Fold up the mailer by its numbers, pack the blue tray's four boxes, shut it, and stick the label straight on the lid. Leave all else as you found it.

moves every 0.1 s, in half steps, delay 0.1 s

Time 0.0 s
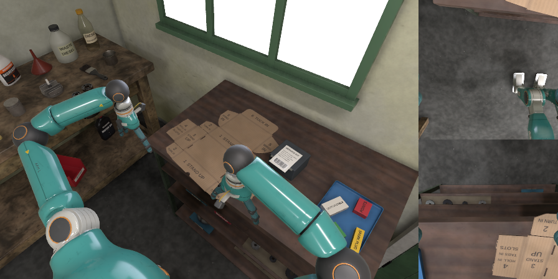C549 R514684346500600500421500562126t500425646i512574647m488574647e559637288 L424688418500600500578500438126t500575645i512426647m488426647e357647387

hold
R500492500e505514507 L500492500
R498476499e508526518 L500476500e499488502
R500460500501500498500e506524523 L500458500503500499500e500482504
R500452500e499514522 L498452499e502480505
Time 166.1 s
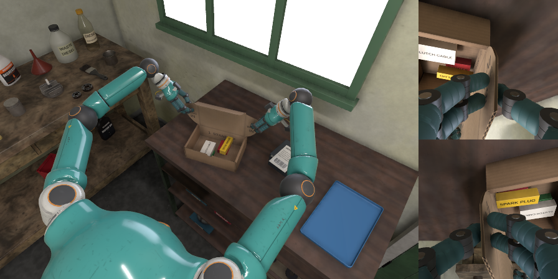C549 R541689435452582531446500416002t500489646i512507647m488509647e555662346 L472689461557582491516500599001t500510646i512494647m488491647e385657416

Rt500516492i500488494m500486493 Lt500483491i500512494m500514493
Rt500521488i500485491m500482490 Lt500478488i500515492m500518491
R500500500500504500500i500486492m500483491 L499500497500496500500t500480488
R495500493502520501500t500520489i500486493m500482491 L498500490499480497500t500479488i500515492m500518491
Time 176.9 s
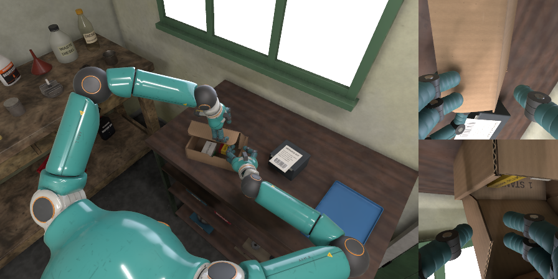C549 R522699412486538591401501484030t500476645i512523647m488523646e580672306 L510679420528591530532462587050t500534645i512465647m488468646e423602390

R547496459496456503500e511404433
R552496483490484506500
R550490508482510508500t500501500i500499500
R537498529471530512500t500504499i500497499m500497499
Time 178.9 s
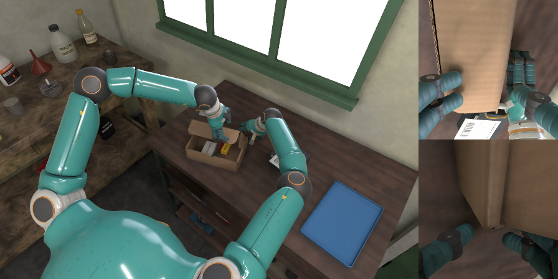C549 R534717448473586544411460524026t500478645i512521647m488521647e553661348 L510679420528591530532462587049t500534645i512467647m488468646e423602390

R501502498
hold
hold
hold
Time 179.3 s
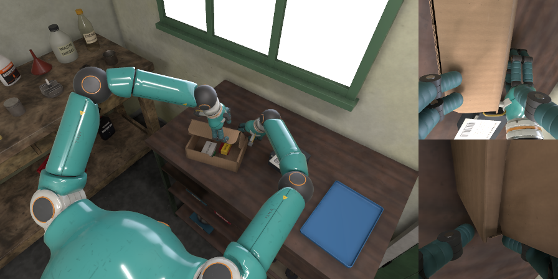C549 R533717447473586544412460524026t500478645i512522647m488521647e554661347 L510679420528591530532462587049t500534645i512467647m488468646e423602390

Ri500499500
R502498501
hold
hold
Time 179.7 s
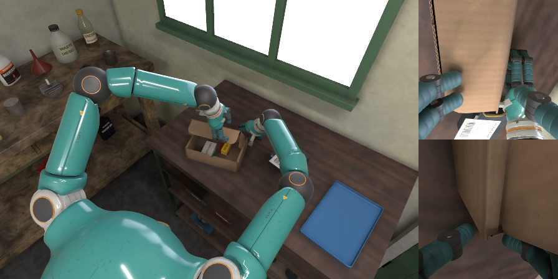C549 R534717447473586544412460524026t500478645i512521647m488521647e554661347 L510679420528591530532462587049t500534645i512467647m488468646e423602390

R499500502
hold
L501502503495500502500
L503510506476498510500e509544534
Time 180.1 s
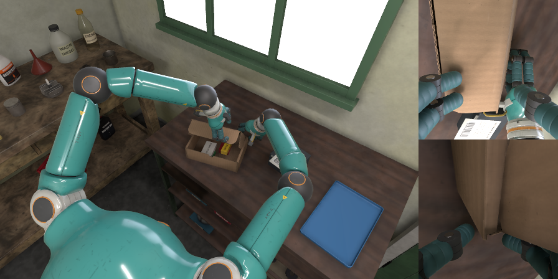C549 R534717448473586544411460524026t500478645i512521647m488521647e554661347 L510679420528591530532462587049t500534645i512467647m488468646e423602390

L505516512460498515500e522570548
L504520514454500518500
L505520512454502518500
L504520509460500515500
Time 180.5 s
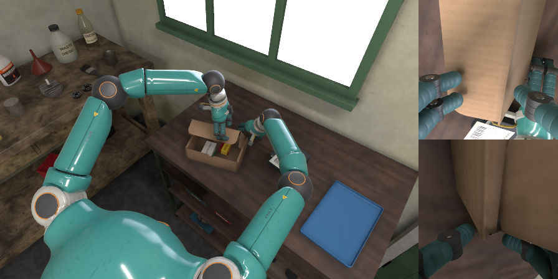C549 R534717448473586544411460524026t500478645i512521647m488521647e554661347 L510682422517599502534492594050t500534645i512466647m488468646e427614397

L504524505471500512500
L501528498492500502500
L498534492512500495500i500501500
R500500500 L495536493523500492500
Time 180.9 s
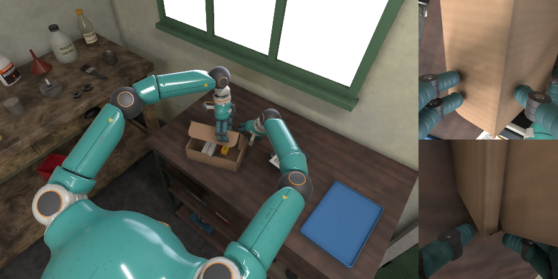C549 R534717448473586544411460524026t500478645i512521647m488521647e554661347 L510688422512599488534508594051t500534645i512464647m488468646e435625399

L497540496527500492500i500503499
L500542500528500490500i500504499
L501540503526500489500i500505499
L502540505524500490500i500502499m500499500
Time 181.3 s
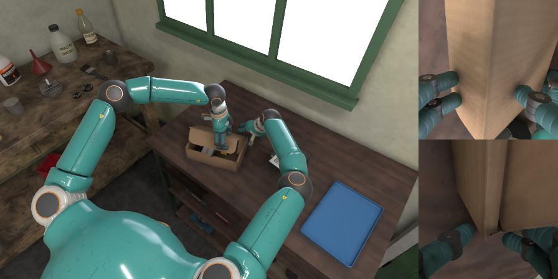C549 R534717448473586544412460524026t500478645i512521647m488521647e554661347 L510696421519598507534487593051t500534645i512464647m488467646e429619400

L502540508523500492500t500497500i500502500m500503500
L500540504525500491500t500494499i500504500m500505500
Ri500501500 L499534502525500491500
L499520502514500494500t500497500i500505500
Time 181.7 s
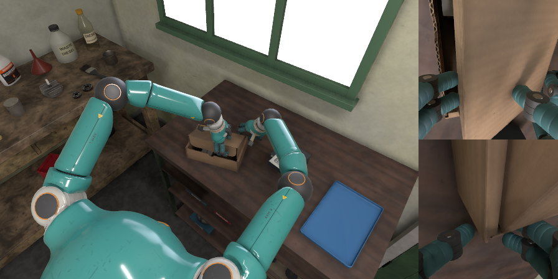C549 R534717448473586544412460524026t500478645i512521647m488521647e554661348 L510703421526594524532468589049t500531645i512465646m488466646e428616398

Lt500499500i500504499
Lt500500501i500502500m500504500
Lt500501501i500501500m500503500
L500504504496498503500t500501500m500502500
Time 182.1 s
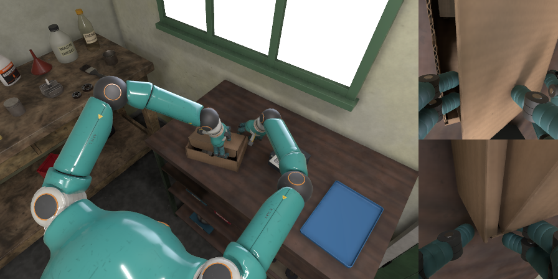C549 R534717448473586544412460524026t500478645i512521647m488521647e554661348 L510705421527592528532464588048t500531645i512465646m488466647e429613396

L498506499482498508500t500500499i500501500m500501500
L497508496467498514500t500501500i500499500m500499500
L497512494462500516500t500501500i500499500m500499500
L496516491462500516500i500499499m500500499
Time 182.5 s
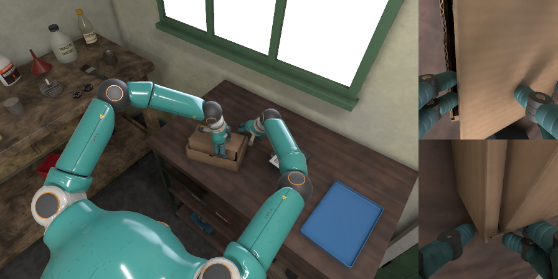C549 R534717448473586544412460524026t500478645i512521647m488521647e554661348 L510705420521597513533481592055t500534645i512462647m488463647e429618399

L496520491466500513500t500501500i500499499m500499499
L498522492472500510500t500505500i500497500m500496500
L498522495483500507500t500505500i500498500m500497500
L499520497
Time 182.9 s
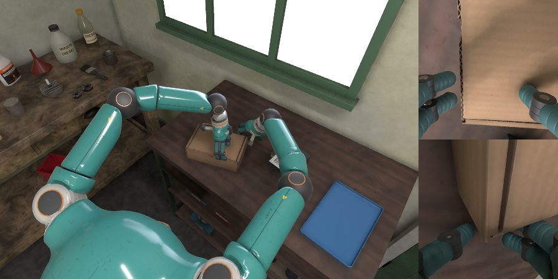C549 R534717448473586544412460524026t500478645i512522647m488521647e554661348 L509708418513599492534504594061t500539645i512461646m488461647e431629403

L499516497496500503500t500503501
hold
Lt500503502
hold
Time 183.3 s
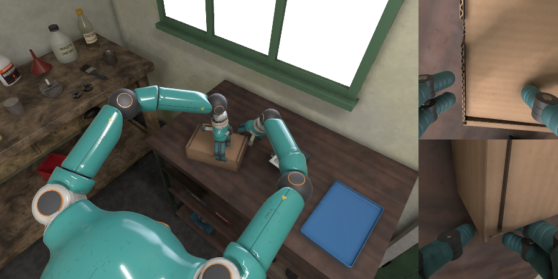C549 R534717448473586544412460524026t500478645i512522647m488521647e554661348 L509709417513599491533504594063t500541645i512460646m488460647e432630403

R504496502 L497508501t500502502m500501500
R508478506 L496490503
R513462509i500499500 L493474510t500500501i500501500
R514456508503502499500 L488466518500500504500t500492499i500506500m500505500
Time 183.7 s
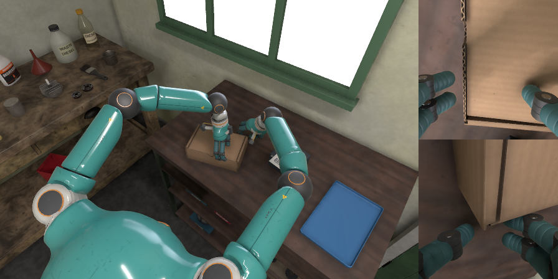C549 R535714448473586544412460524026t500478645i512522647m488521647e553660348 L508707418512599490534505594065t500542646i512460646m488461647e432629403

R513458500504508502500 L481474524502500505500t500484497i500511499m500510499
R512458486507516504500 L478482529503500506500t500497499i500504500m500504500
R508460472510524507500t500499500i500501500m500501500 L476484532505500507500t500496500i500504500m500505500
R506460463511530508500 L477486531505500507500t500498500m500502500
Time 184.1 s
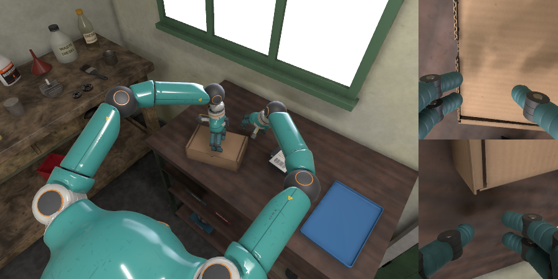C549 R537704447476583550415457530026t500478645i512521646m488521647e557655345 L504702424508599492533505594048t500533645i512467646m488467646e430627403

R502460458513532509500t500499500i500502500e549462438 L476486532503500506500t500500501i500500501m500501500
R500462457513534509500i500501500m500501500e540456438 L474488532503500506500t500496500i500504500m500505500
R500460457514534512500t500499500i500501500m500501500 L476488532505500507500t500496500i500505500
R498460456514534512500 L476486532505500507500t500495500i500505500
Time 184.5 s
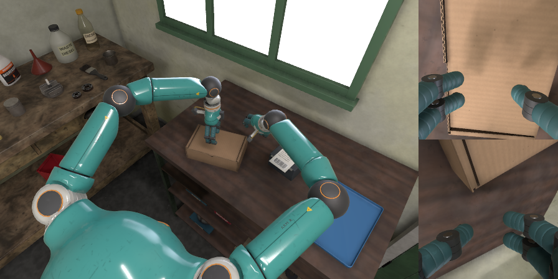C549 R539695438485576564428448545028t500477645i512522647m488522647e568647331 L498699431503600495533503594043t500530645i512470646m488470646e429627404

R502468454514538512500 L476490528503500506500t500495500i500505500m500505500
R508482447518544514500e527500446 L478494520i500505500
R511498442519550515500 L481498510t500494498i500504499m500504499
R515504438523556517500 L481500506t500499500i500502500m500502500
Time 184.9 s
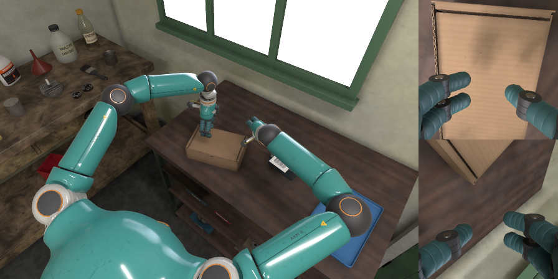C549 R540689427500566575449435557029t500476645i512523647m488523647e574643319 L493697436499600497533503594032t500525645i512476646m488476646e428626404

R515502433525560518500 L480500508t500496499i500503499m500503499
R513502432525562520500 L477502508t500502501i500500501m500500501
R514500435526562519500 L478502507
R517502434526562519500 L479500509t500502501
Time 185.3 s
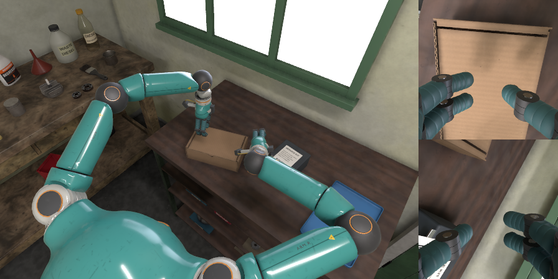C549 R544689413527553580486420558029t500476645i512523647m488523647e578649312 L488697438499600498533503594028t500523645i512477646m488477646e423625405

R515504433525562518500e496522520 L480500508
R513508437523560517500e493522530 L480500508
R512516443521554516500e489532533 L477500508
R510546460517540511500e488544530 L477502508
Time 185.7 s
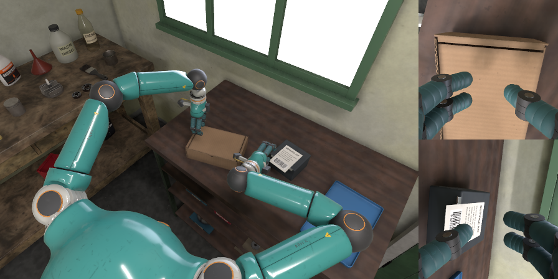C549 R548690398555544571520411540029t500476645i512523647m488523647e578654315 L484697439499600498533503594030t500524646i512477647m488477647e419624406

R506570476510526507500 L480500508
R504554488503514504500 L489500503
L496500503
hold
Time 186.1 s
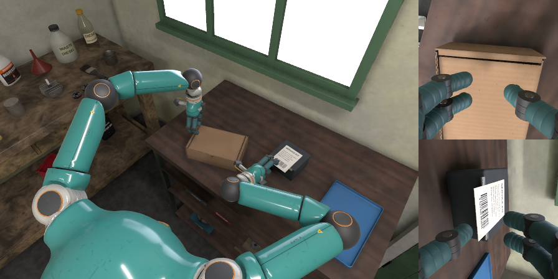C549 R550701393565543563530409530029t500476645i512523647m488523647e576663319 L480697441499600498533502594030t500524646i512477647m488477647e415624407

hold
R511524508511500488500
R523546517520500479500t500501500i500499500m500499500
R525546520519500481500
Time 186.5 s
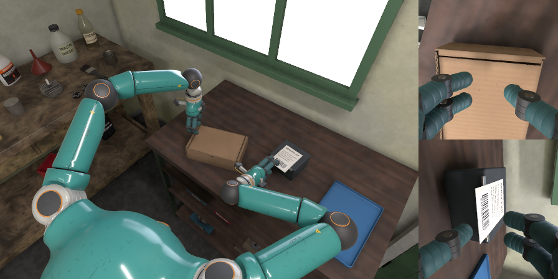C549 R551704394567535565525406525029t500476645i512523647m488523647e575666320 L480697441499600498533502594030t500524646i512477647m488477647e416624407

R526530523515500485500t500501500e496520503
R525516525510500490500t500503499i500497499m500497499
R526506523506500494500t500500501i500499500m500499500
R516504513t500501500
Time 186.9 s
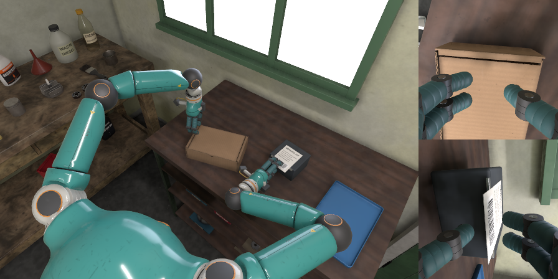C549 R557709400570521568515402515026t500478645i512521646m488521646e574672320 L480697441499600498533502594030t500524646i512477647m488477647e416624407

hold
R500500500
Rt500504500i500496500m500496500
Rt500505500i500495500m500495500
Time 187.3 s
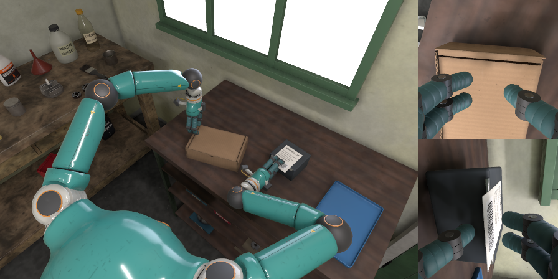C549 R559709401570521568515402514025t500478645i512521646m488521647e574672320 L480697441499600498533503594030t500524646i512477647m488477647e416624407

Ri500495500m500495500
Rt500505500i500495500m500495500
Rt500505500i500495500m500495500
Rt500505500i500495500m500495500
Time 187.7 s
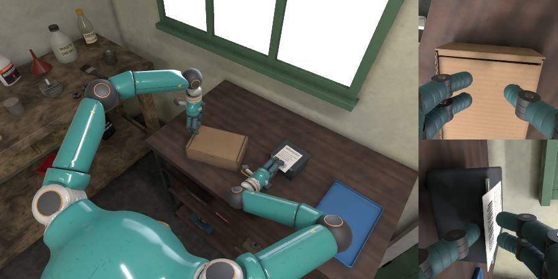C549 R559709401570521568515402515013t500484645i512515647m488515647e574672320 L480697441499600498533503594030t500524646i512477647m488477647e416624407

Rt500505500i500495500m500495500
Rt500505500i500495500m500495500
Rt500505500i500495500m500495500
Rt500505500i500495500m500495500
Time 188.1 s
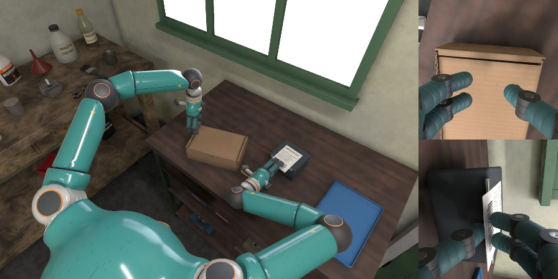C549 R559709401570521568515402515001t500491645i512509647m488509647e574672320 L480697441499600498533503594030t500524646i512477647m488477647e416624407

Rt500501499i500499499m500498499
Rt500504498i500497498m500497498
Rt500507496i500495497m500494497
Rt500508496
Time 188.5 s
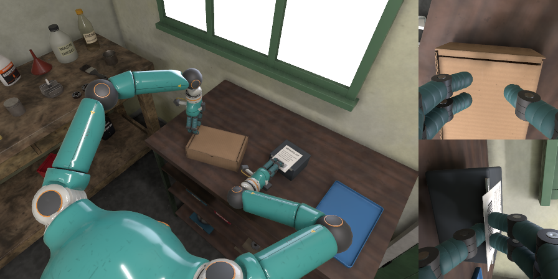C549 R559709401570521568515402515000t500492645i512507646m488508647e574672320 L480697441499600498533503594030t500524646i512477647m488477647e416624407

R500500500i500494498
R500496500t500507497m500494497
R500476500
R501456503
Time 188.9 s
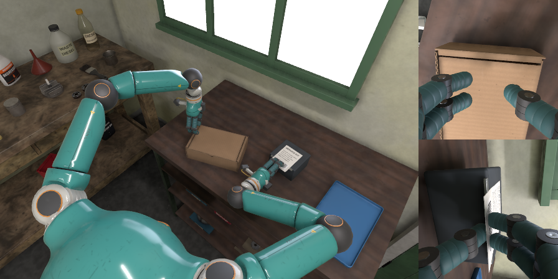C549 R559708401570521568515402515000t500493645i512507646m488507646e574671320 L480697441499600498533503594030t500524646i512477647m488477647e416624407

R502442501501500498500e506466497
R500436500504498497500e504462497
R497432501505498496500e506464494
R496430500506494494500e507466488
